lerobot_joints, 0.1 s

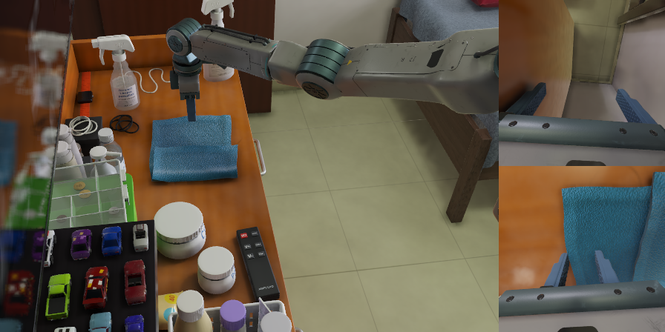R joints 49 47 26 29 -86 -39, 560 -780 833, 0 1 -100, 3 100 1, 40. L joints 25 0 89 0 -114 0, 599 240 817, 0 0 -100, 0 100 0, 110. Torso joints 761. Camera 577 367 1697, -10 -73 -68, -99 14 1
{"right_j1.pos": 48.6, "right_j2.pos": 46.7, "right_j3.pos": 26.1, "right_j4.pos": 29.2, "right_j5.pos": -85.7, "right_j6.pos": -39.2, "right_grip.pos": 37, "left_j1.pos": 24.8, "left_j2.pos": 0.1, "left_j3.pos": 89.4, "left_j4.pos": 0.1, "left_j5.pos": -114.1, "left_j6.pos": 0.0, "left_grip.pos": 100, "t1.pos": 761.4}

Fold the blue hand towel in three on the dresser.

{"right_j1.pos": 45.5, "right_j2.pos": 46.6, "right_j3.pos": 26.4, "right_j4.pos": 32.9, "right_j5.pos": -81.2, "right_j6.pos": -39.5, "right_grip.pos": 37, "left_j1.pos": 24.7, "left_j2.pos": 0.1, "left_j3.pos": 89.5, "left_j4.pos": 0.1, "left_j5.pos": -114.2, "left_j6.pos": 0.0, "left_grip.pos": 100, "t1.pos": 761.4}
